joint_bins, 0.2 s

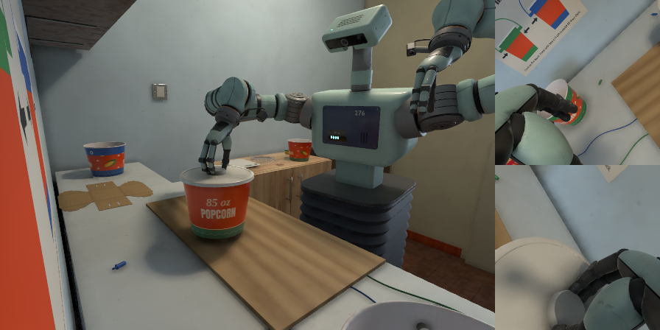R joints 87 54 -65 104 88 -90 86, 559 -106 173, 0 -1 -100, 98 20 0, 34, tips 12 16 104, 17 62 105, 4 63 105. L joints 117 105 -68 140 131 -100 95, 350 256 320, 0 0 -100, -100 0 0, 81, tips 13 10 103, 18 -89 104, 3 -90 105. Torso joints 241. Camera 951 387 327, -69 -69 -23, -71 71 1

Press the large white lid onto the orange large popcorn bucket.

128 129 128 128 129 128 127 60 128 128 128 128 128 128 128 128 128 128 128 128 128 128 128 128 255 128 128 128 128 128 128 128 128 128 128
